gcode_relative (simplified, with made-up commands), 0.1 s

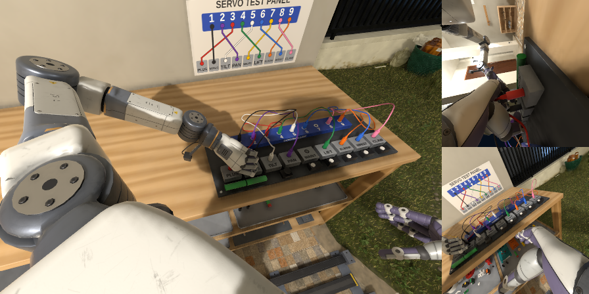R 426 -143 106, -21 82 -53, 98 15 -15, 96, tips 15 -12 123, 21 106 124, 4 106 125, -13 107 122, -28 104 102. L 437 190 41, 73 -41 -55, 46 89 -5, 12, tips 18 -28 107, 17 -66 107, 7 -44 74, -10 -40 66, -21 -39 59. Base. Head 40 50. Camera 109 49 523, 49 41 -77, 64 -77 0

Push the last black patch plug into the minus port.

T2 G91 G1 X-1.1 Y0.4 Z0.6 A0.0 B0.0 C0.0 S13.0
T2 M100 (index) 0.1 0.9 -0.1
